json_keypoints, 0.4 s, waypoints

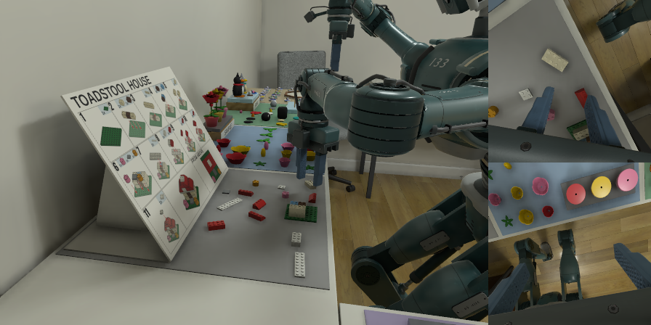R 329 -208 258, 0 0 -100, 0 -100 0, 110. L 373 153 44, -1 1 -100, -75 67 1, 41. Base. Camera 367 942 363, 18 -92 -35, -98 -20 1
{"right": {"points": [329.4, -207.9, 377.6, 329.3, -142.9, 257.6, 329.3, -272.9, 257.6]}, "left": {"points": [373.7, 151.8, 164.3, 350.2, 173.0, 44.6, 395.6, 132.5, 44.0]}, "base": [0.0, 0.0, 0.000]}

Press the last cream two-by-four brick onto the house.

{"right": {"points": [329.1, -207.9, 377.7, 329.0, -142.9, 257.8, 328.9, -272.9, 257.7]}, "left": {"points": [367.4, 110.6, 153.9, 350.5, 136.0, 34.0, 382.4, 84.2, 33.9]}, "base": [-0.6, -0.3, 0.000]}
